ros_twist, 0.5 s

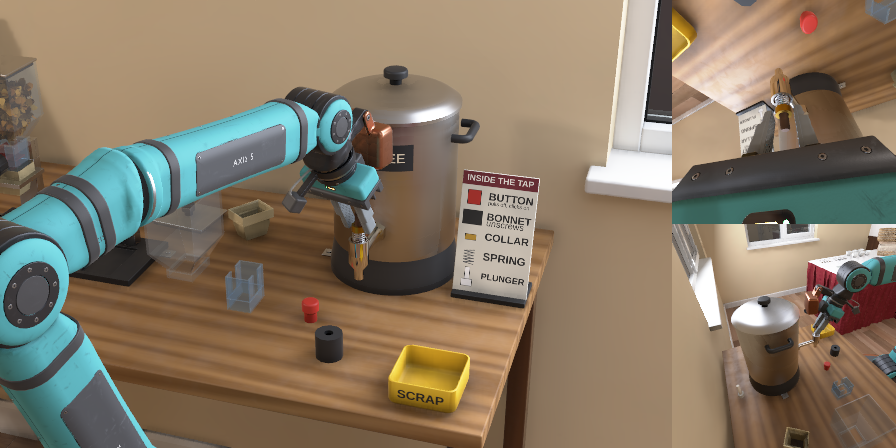R 434 -216 981, 39 -23 -89, 50 86 0, 27. Base. Camera -1035 -331 1731, 89 9 -46, 9 -100 -2

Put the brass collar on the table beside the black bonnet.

twist: {linear: {x: 0.001, y: -0.002, z: 0.041}, angular: {x: 0.00, y: 0.00, z: 0.00}}
gripper: {position: 0.016}
cmd_vel: {linear: {x: 0.000, y: 0.000}, angular: {z: 0.000}}
